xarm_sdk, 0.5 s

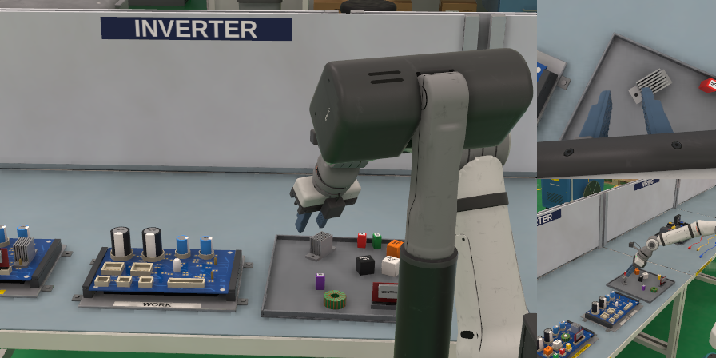R 668 204 888, 49 22 -85, 40 -92 -1, 32. Camera -789 309 1578, 92 -2 -38, -2 -100 0
arm.set_servo_cartesian([668.4, 204.4, 887.8, -179.5, -32.3, 23.4])
arm.set_gripper_position(250)

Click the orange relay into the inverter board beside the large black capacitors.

arm.set_servo_cartesian([666.7, 158.3, 884.7, -179.7, -32.4, 0.9])
